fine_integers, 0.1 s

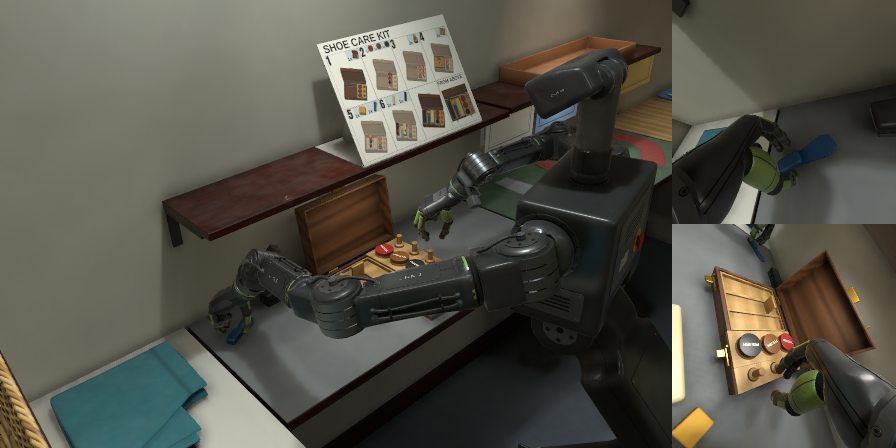R 422 -159 111, 8 -15 -99, 86 51 0, 24, tips 15 27 125, 24 66 126, 7 66 126, -10 40 66, -21 39 60. L 675 336 32, 0 0 -100, -94 -34 0, 36, tips 15 -22 125, 24 -72 125, 6 -72 126, -10 -40 66, -21 -39 60. Base. Camera -245 1056 913, 56 -68 -48, -79 -60 -6
42233,-15924,11083,14772,26041,-1301,2353,1521,2748,12463,2383,6600,12564,660,6603,12592,-978,4011,6603,-2112,3881,5989,67462,33632,3166,25726,-18000,27,3555,1480,-2181,12471,2390,-7239,12534,612,-7233,12556,-998,-4018,6566,-2111,-3924,5987,0,0,0

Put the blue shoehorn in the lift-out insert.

42234,-15930,11078,14773,26042,-1298,2338,1515,2758,12464,2385,6594,12565,667,6658,12545,-985,4059,6555,-2131,3930,5946,67620,33429,2530,25736,-17999,26,3592,1493,-2162,12473,2387,-7247,12532,609,-7270,12574,-1001,-4019,6545,-2157,-3921,5925,-1,-1,0
